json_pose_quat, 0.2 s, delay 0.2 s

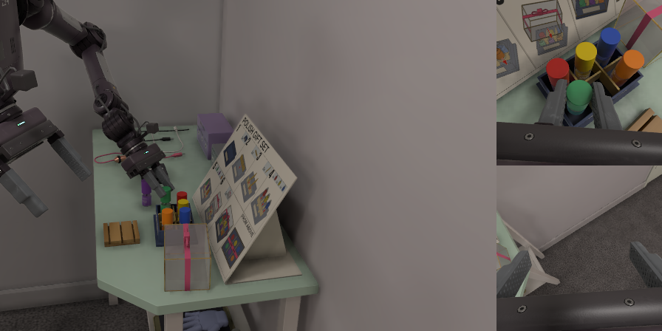R 407 -401 368, 67 -13 -73, -19 -98 0, 110. L 456 128 98, 65 -30 -70, -42 -91 0, 26. Base. Camera 701 -1079 741, -2 91 -42, 100 5 6
{"right": {"position": [0.407, -0.401, 0.368], "rotation": [0.034, 0.927, -0.089, 0.364], "gripper": 0.110}, "left": {"position": [0.456, 0.128, 0.098], "rotation": [0.083, 0.900, -0.199, 0.380], "gripper": 0.026}, "base": [0.000, 0.000, 0.000]}

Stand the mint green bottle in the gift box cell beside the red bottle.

{"right": {"rotation": [0.034, 0.926, -0.089, 0.364]}, "left": {"position": [0.455, 0.128, 0.080], "gripper": 0.023}}
